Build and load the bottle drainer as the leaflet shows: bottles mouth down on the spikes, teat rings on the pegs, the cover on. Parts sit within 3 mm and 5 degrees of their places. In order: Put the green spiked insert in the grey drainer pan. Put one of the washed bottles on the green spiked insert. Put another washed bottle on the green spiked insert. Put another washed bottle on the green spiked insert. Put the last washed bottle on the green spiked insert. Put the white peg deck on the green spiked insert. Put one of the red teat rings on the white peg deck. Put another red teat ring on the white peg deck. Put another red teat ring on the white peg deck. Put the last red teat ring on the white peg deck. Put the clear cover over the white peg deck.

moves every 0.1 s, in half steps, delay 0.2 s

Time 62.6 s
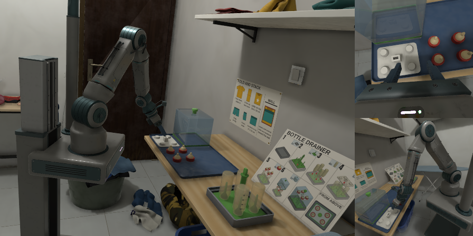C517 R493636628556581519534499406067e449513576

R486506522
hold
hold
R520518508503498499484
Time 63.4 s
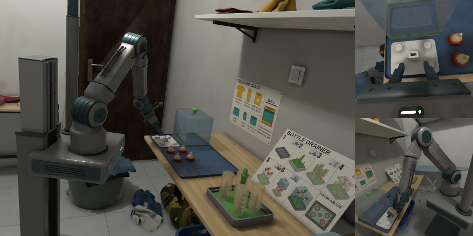C517 R493643639555580522538500408051e453521584

R527524509
R513512505
hold
hold
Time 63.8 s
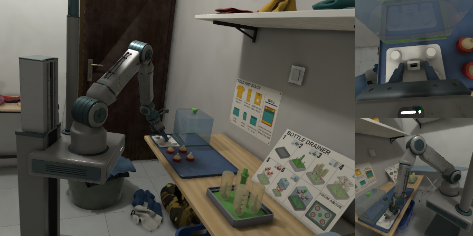C517 R501650642555580522538500408051e457527587

hold
R498498499500498500460
R500500500500498500460
R500500500500500500460
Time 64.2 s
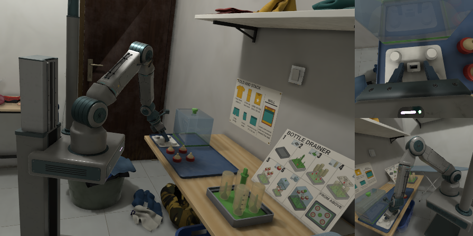C517 R501650642555580523539500408049e457527587

R501500498500502500490
R500500500500500500490
R500500500500500500490
hold
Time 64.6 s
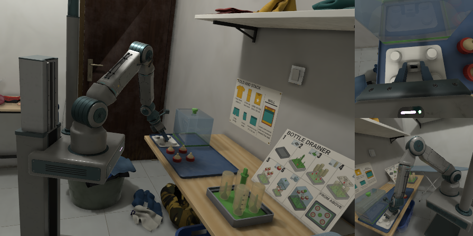C517 R501650642555580523539500408032e457527587

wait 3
R502468496
R502436490
R507410473
R510410450
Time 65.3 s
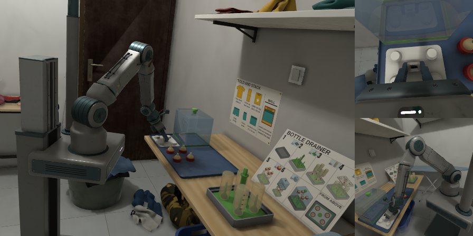C517 R501647642555580523539500408032e456522584

R518424425
R522444405
R525464393
R527476388
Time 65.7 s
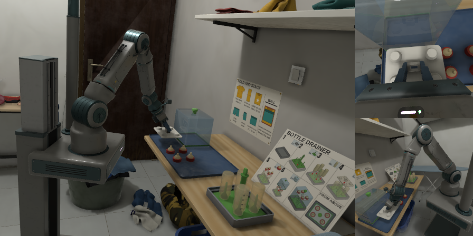C517 R503630630555580523539500408032e452509569

R526480385
R525480387
R525478389
R525480389
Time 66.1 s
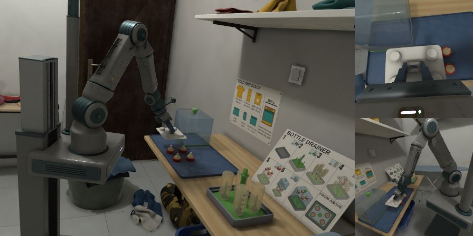C517 R509625608555580523539500408032e451502555

R525480387
R525480387
R525478387
R526480392
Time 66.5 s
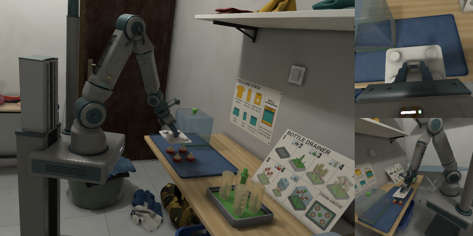C517 R515621585555580523539499408032e450497540

R521484413499500502500
R516488435
R513490449500500500500
R512492451
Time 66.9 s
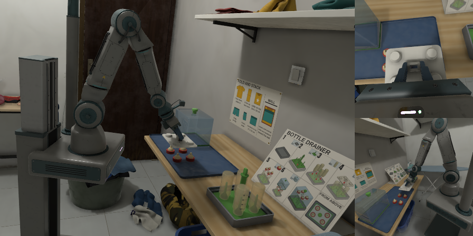C517 R519617566555581523539500408032e448495528

R513490449
R513488447
R512488444
R513488443
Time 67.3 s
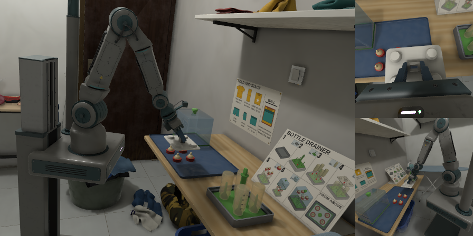C517 R522616556555581522539499408032e447495518

R515486437503500499500
R520484426
R523484414
R525482404
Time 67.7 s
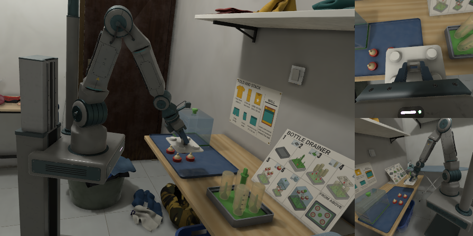C517 R525613544555580523539500408032e445496505

R524480395
R527478388
R527478388e478510458
R531480389e490506478
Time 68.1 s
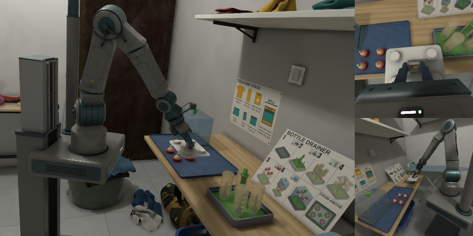C517 R530610524555581523539500408032e440498491

R536480394e502506490
R549482399e523508492
R562484404e543512496
R580488418e564518498
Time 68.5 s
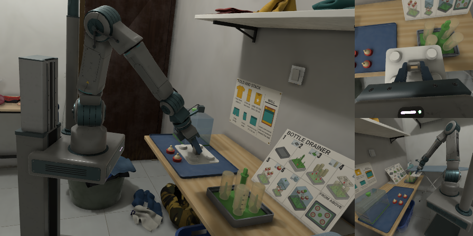C517 R536606501554581522539500408032e440500488

R589492433e574524500
R589496453e576526506
R576498469e566524508
R547498485e540514508
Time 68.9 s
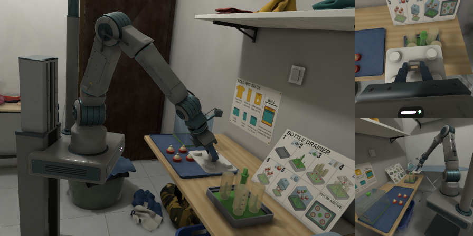C517 R553603486554581523539500408032e453504488

Re516506504
hold
hold
hold
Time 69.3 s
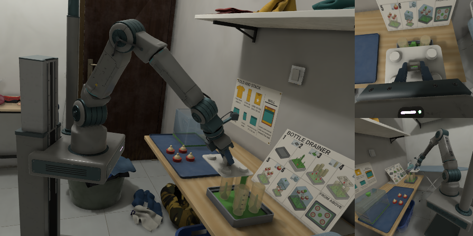C517 R561603483555581522539499408032e459506489

R527500509e523506512
R555502519e547516522
R581504529e567524532
R585504529e568530530
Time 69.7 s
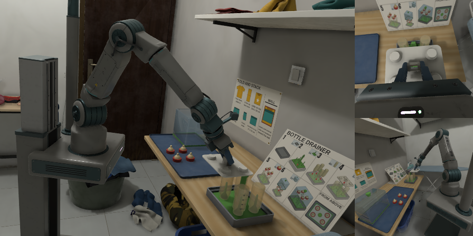C517 R566603485555581522539499408032e463508491

R575512527e564530529
R559520520e552530522
R532516511e530518510
R510506502e510508502
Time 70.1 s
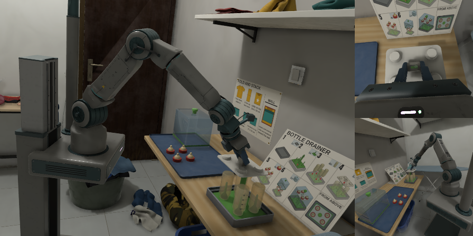C517 R580605490554581522539499408032e476514497

hold
hold
hold
R500502500
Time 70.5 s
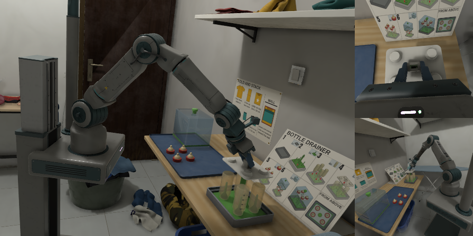C517 R582607491555581522539499408032e477515497

R500506500
R499510502
R499510502
R498510499
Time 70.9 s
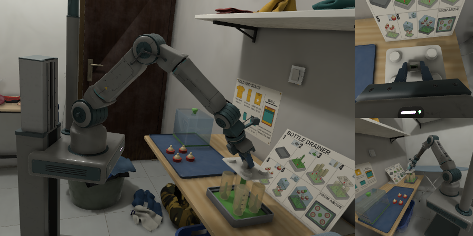C517 R582607491555581522539499408032e477515497

R500512500499500502500
R500512500
R500512500
R498512499
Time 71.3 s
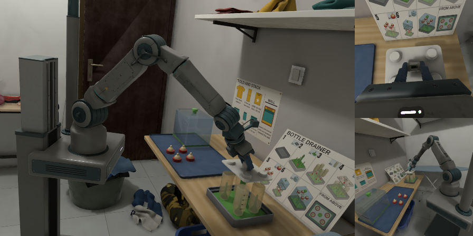C517 R582610491554581522539499408032e478516496

R498512499
R500512500
R500512500
R500510500
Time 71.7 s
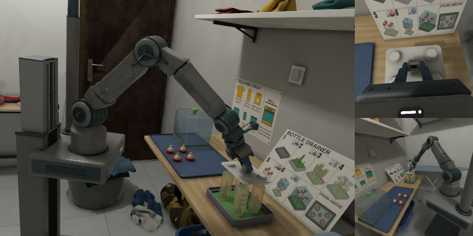C517 R582612491554581522538499408032e479517496

R500510500
R500510500
R498510499
R500500500
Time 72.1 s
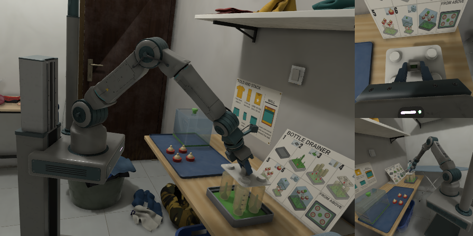C517 R582614491555581522539499408032e480518495

hold
hold
hold
hold
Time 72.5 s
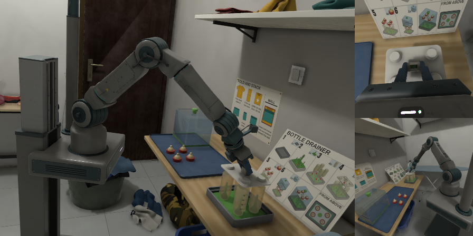C517 R582614491554581522538499408032e480518495

hold
R500500500500500500514
hold
hold
hold
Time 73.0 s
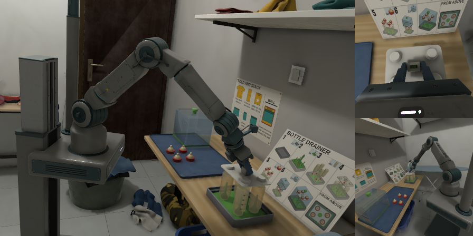C517 R582614491554581522539499408046e480518495

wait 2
R491470496
R479440493
R463414500
R453420515
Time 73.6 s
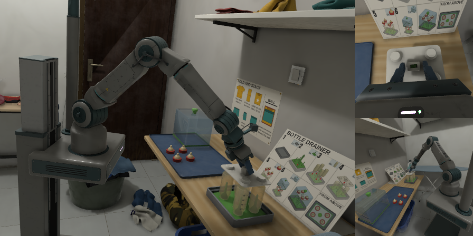C517 R579607490554581522538499408046e477514497

R443454543
R435500573
R433532589500498500500
R435542588
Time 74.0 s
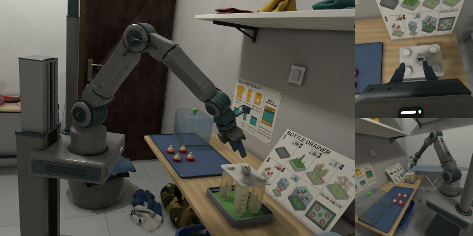C517 R569599498555581522538499408046e465505503

R436542586
R438544587499498502500
R437544589e483494493
R437544589500498500500e487500473
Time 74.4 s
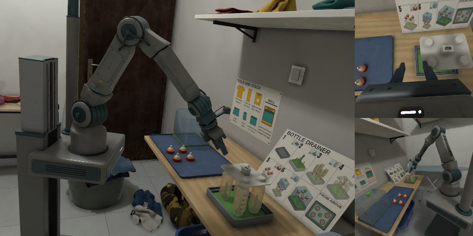C517 R555609518554581522540499408046e460501506

R439542585
R437544584500498500500
R439542585
R439540585502496501500
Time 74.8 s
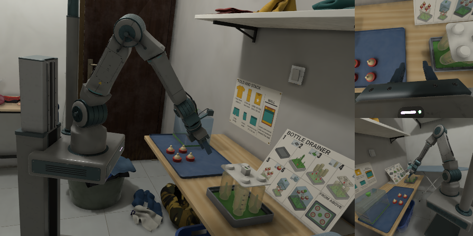C517 R542619535554581522540498408046e459503497

R439540589
R436542590
R435544588500498500500
R437544589
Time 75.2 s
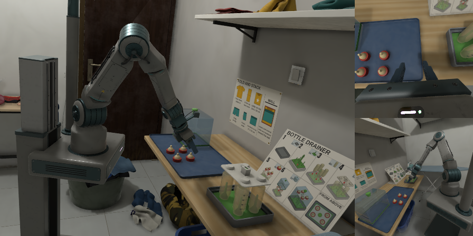C517 R531626550553581523541499409046e468513486

R437546589
R438544587499498502500
R442540576
R452534564500498500500
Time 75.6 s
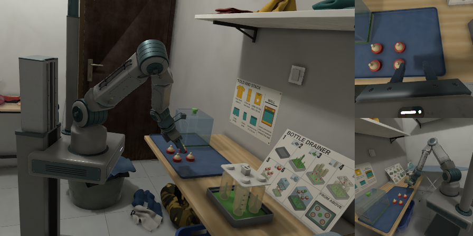C517 R518635567553581523542499409046e485524492

R469522539
hold
R497500501
hold
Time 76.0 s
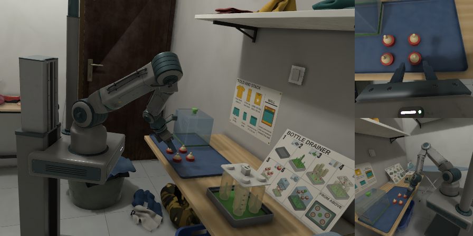C517 R511640576553581524543498410046e494531501

hold
R516518504501500503518
R529538508
R537552511
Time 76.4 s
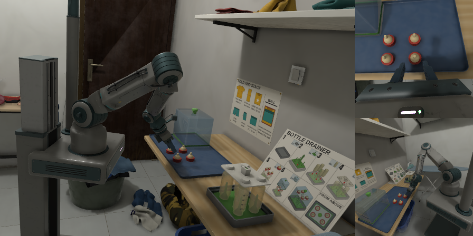C517 R512641577553581524543499410060e494531501

R533550514
R524540510
R517528507
R507512503
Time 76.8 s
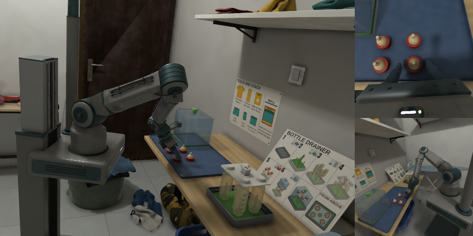C517 R519651579552582524543499410064e501541502

R502504501
R500500500
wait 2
R500498500500498500474
hold
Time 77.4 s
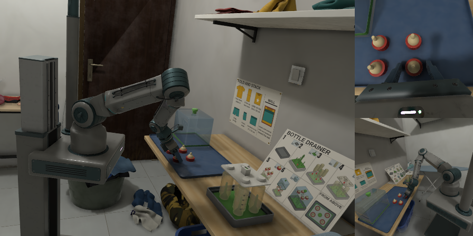C517 R520652579552582524543499410064e502543503

R500500500500500500500
hold
hold
hold
R505468493500500500490e481472488
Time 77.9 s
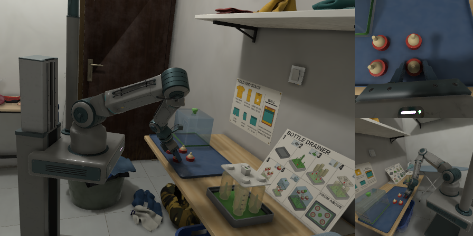C517 R520652580552582524543499410045e502543503

R511438483
R524418462
R538420444
R555428425500504500500
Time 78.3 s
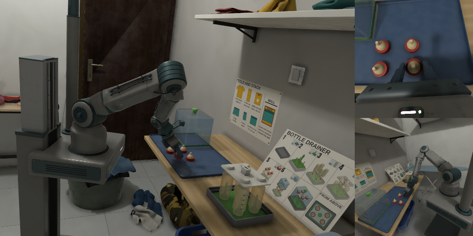C517 R522642576552582524543499410045e495533499

R561440415500510500500
R563450411501512498500e427448467
R564454410501510498500e433456479
R564454408500508500500e436456493
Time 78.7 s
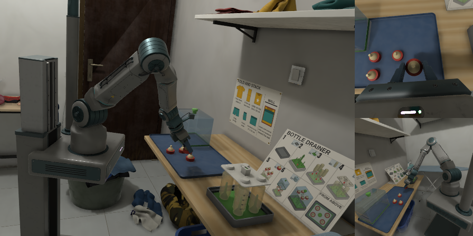C517 R533629560553582522539499408045e478518492

R564454410500506500500e444454514
R558458418500506500500e455458529
R553462425498506499500e466466534
R553462429499506497500e478488502
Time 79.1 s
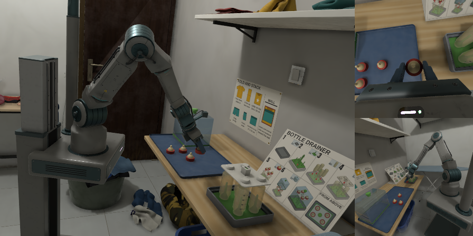C517 R546620542554582519534500406045e467509493

R558458424499506497500e485514448
R561456415501508498500e488534408
R562454409500506500500e490546400
R564454410500506500500
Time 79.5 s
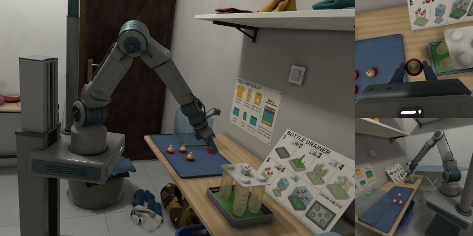C517 R557612527555582516530499405045e463510485

R564458408500510500500
R565464406501512498500
R566474404499508497500
R567486402498504499500
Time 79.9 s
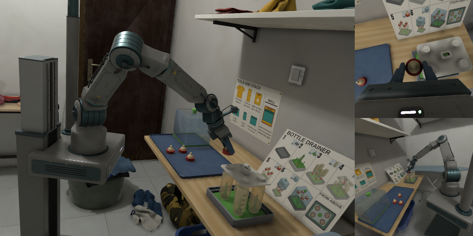C517 R571603506556582513523500403045e463520470

R568500398
R566510404501502498500
R556518417499504497500e530568465
R544518436e523568466
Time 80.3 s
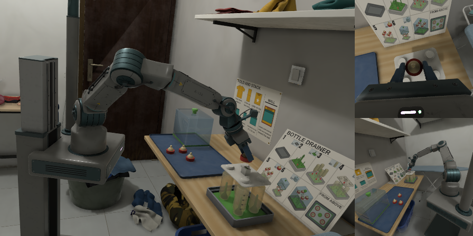C517 R583603489556582513522500403045e468533460

R524510464
hold
hold
hold
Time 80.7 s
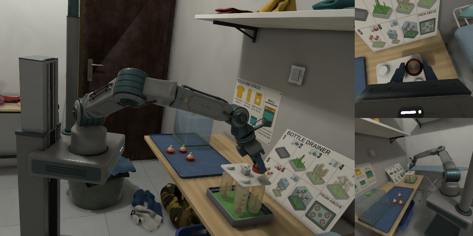C517 R589605480557582511521499402045e471542456

R513510505
R524518510501500503500
R527528513
R520530508
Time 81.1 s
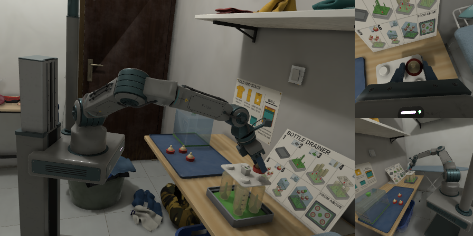C517 R592608482556582512521500402045e473543456

R509528504
R504526502e507518494
R500524500
R498520499
